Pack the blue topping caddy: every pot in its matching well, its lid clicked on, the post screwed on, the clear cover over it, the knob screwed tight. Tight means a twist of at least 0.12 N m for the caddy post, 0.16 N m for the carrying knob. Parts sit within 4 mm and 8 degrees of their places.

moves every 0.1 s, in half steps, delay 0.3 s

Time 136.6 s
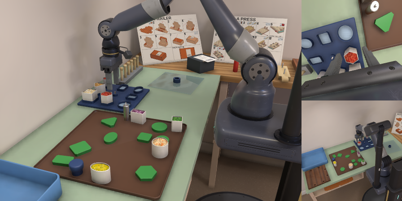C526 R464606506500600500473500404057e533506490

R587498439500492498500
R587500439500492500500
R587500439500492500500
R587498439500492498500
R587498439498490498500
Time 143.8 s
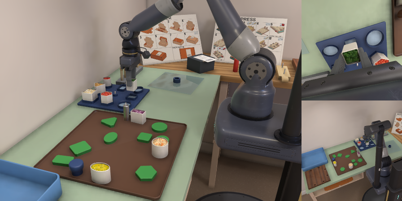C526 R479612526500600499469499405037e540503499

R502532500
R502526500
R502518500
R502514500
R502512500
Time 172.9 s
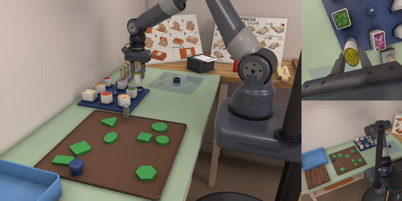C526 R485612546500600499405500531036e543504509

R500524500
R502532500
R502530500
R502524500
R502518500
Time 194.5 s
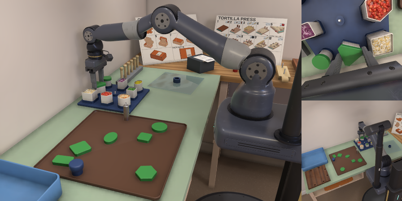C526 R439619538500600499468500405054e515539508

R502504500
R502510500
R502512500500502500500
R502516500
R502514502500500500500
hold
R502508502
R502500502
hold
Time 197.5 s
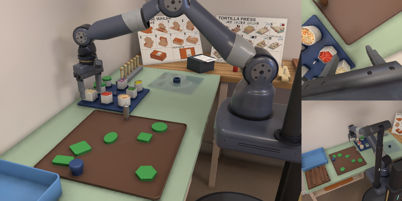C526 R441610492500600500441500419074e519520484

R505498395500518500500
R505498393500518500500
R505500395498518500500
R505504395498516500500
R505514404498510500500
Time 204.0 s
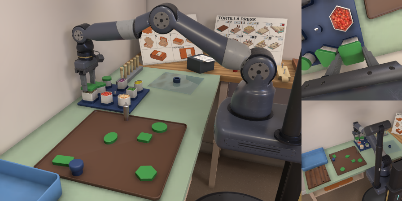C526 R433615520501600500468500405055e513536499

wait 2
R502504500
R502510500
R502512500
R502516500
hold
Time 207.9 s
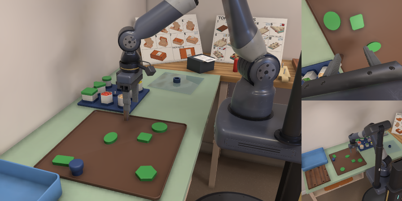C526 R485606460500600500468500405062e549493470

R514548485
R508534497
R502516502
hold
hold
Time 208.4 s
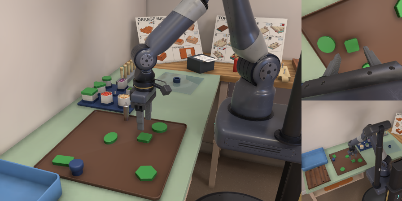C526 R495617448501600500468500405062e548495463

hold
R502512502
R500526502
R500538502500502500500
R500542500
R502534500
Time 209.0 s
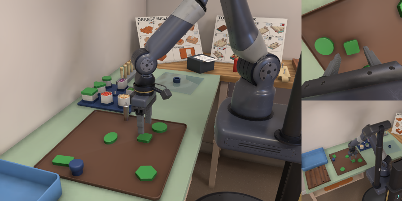C526 R495621448501600500468500405062e546496463

R502522502
R502510502
hold
hold
R500500502500500500468
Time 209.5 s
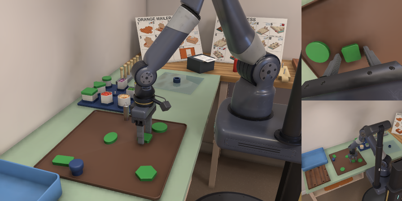C526 R495630448501600500467500406062e540500461

hold
R502498502
hold
hold
hold
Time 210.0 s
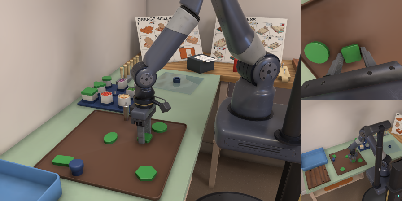C526 R495631448501600500467500406044e539501461

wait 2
R500482502
R500462502
R501436506
R501418514
R496412533
R492422554
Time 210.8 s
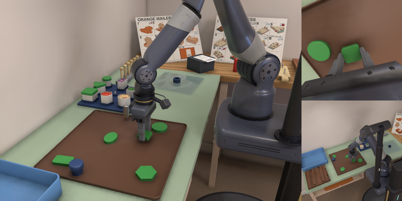C526 R495628448501600500467500406043e542499462

R486448580
R482474599500498500500
R479490608
R480496611
R481498609
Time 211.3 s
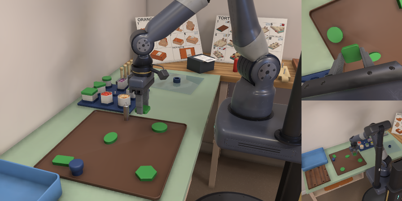C526 R493607460501600500467500405043e554491470

R480498611
R480498611
R479498610
R479498610
R481500607
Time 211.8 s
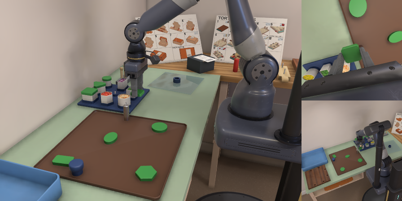C526 R487605489501600499468499405043e551492481

R482506599
R483512586
R490520559
R496522531
R500514510
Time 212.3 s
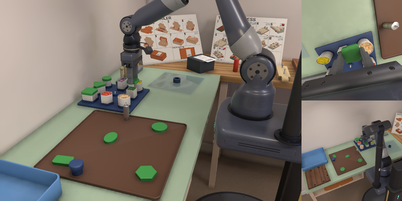C526 R480605518501600499468499405043e545498494

hold
hold
hold
hold
hold
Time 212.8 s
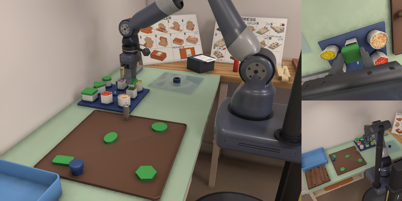C526 R479610527501600499468500405043e541502499

R500498498
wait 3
R502514500
R502530500
R502534500
R502530500
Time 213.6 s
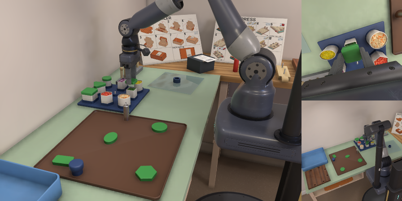C526 R478610527501600499468500405043e541502499

R502524500
R504520499
hold
hold
hold
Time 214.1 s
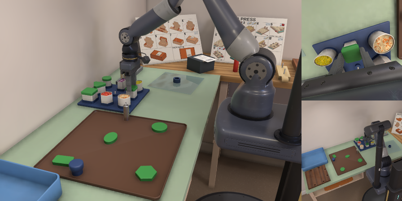C526 R478618527501600499468500405043e538505500

R502500500
R502502500
R502508500
R502512500
R502516500
R502516500500500500500
hold
R502512500
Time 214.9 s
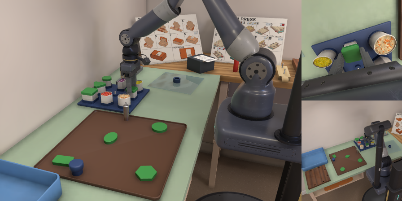C526 R479619527500600500468500405043e537506501

R502504500
R502500500
hold
hold
R502500500500500500510
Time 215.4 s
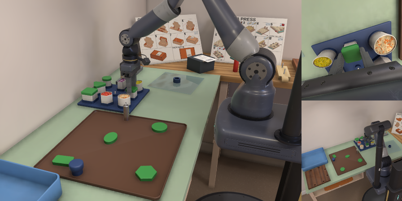C526 R479619527501600500468500405043e537506501

hold
hold
hold
R502490500
R502474500
R503458493500498500500
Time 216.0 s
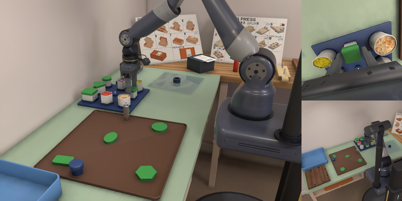C526 R479619526501600500468500405053e537506501

R504444479500496500500
R508446454500494500500
R513464424500492500500
R517482403500490500519
R517492395500490500500
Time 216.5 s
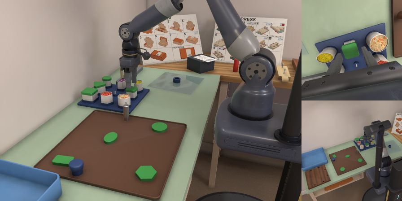C526 R479611524501600500470500405053e541502498

R517498393498490500500
R515500394498490500500
R515500396498492500500
R515498396500492500500
R517498393500490500500
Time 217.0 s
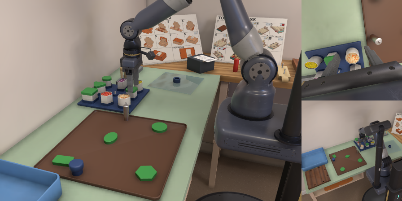C526 R483606499500600500478500402072e548495485

R517500391498490500500
R517500393498490500500
R517498395498490500500
R517498395498492498500
R515500396498492498500
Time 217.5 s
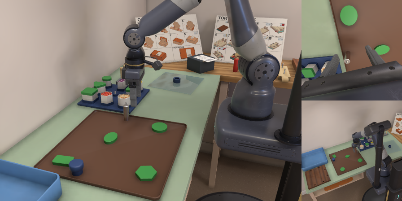C526 R487606469500600501487501401072e551492473

R515500396498490500500
R515498396498490500500
R515498396498490500500
R517500393498490500500
R516504397500492500500
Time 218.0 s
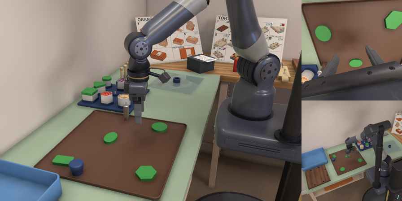C526 R492606440501600500496500400072e553493462

R515512402
R514530418498498498500
R510550441
R506554466
R503544485
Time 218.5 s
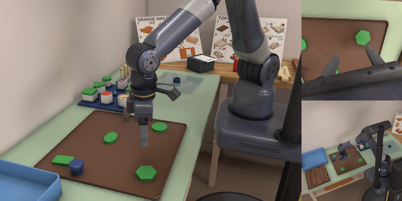C526 R496608411500600501503501400072e551497448

R502526498
R501510504
R501502504
hold
hold
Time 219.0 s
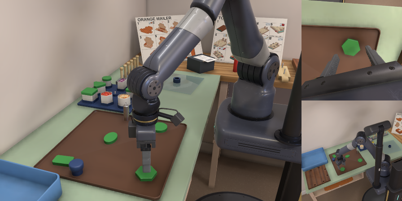C526 R498619402501600500504500400072e546503440

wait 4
R501510504
R501524504
R501538504
R500544502
R500536502
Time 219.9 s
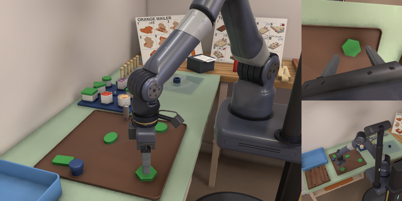C526 R497621403501600500504500400072e546503440

R500522500
R502510502
hold
hold
R500498500500500502468
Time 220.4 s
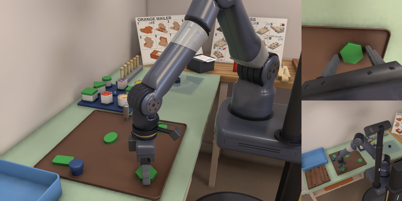C526 R497630403501600500504500400072e542508437

hold
R502498502500500500500
hold
hold
hold
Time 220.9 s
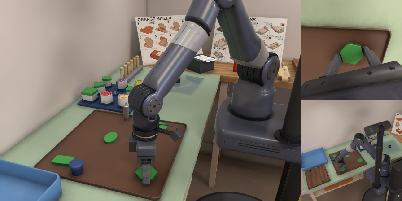C526 R497631403500600500504500400058e542508437

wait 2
R500484502
R500466502
R499442504500502500500
R498424511500506500500
R493414526500508500500
R486420543500508500500
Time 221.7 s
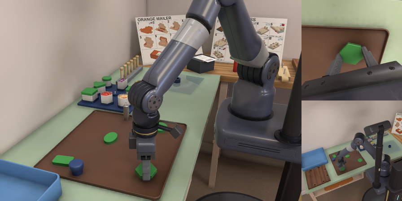C526 R497627403500600500504500400053e543506438

R477442565500508500500
R470468581500508500500
R466488592500508500500
R463496598502510500500
R463498600502510500500
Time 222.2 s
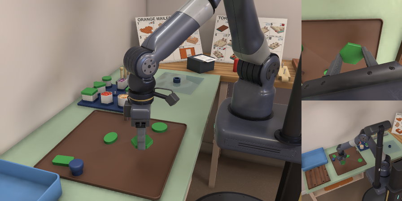C526 R494607412500600499497499400053e550497449

R463498598500508500500
R463498600500508500500
R463498600502508502500
R465498598502508502500
R463496598500510500500
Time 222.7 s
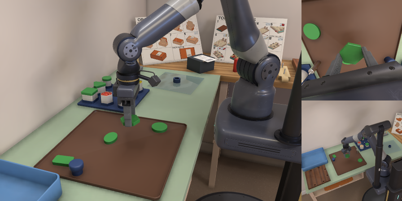C526 R483606438501600499488499401053e547496460

R463496600500510500500
R465498598502508502500
R465498600502508502500
R465496598500508500500
R463498598500510500500
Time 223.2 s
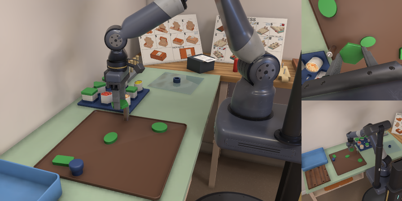C526 R472605465501600499480499402053e541498471

R463498598502510500500
R465498598502508502500
R466498594500506502500
R469504585500504500500
R473514576
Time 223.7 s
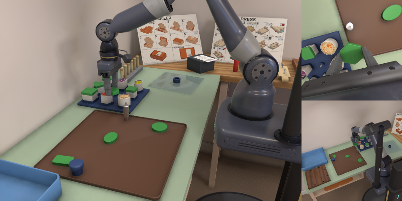C526 R462605492501600499472500404053e534504483

R483520550
R492522524
R499512508
hold
R502498500
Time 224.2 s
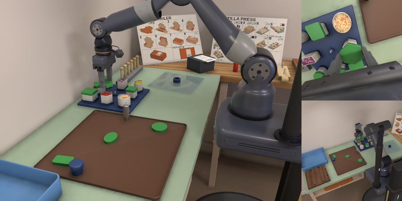C526 R454607512501600499469500405053e527513494

hold
hold
hold
R504498497
hold
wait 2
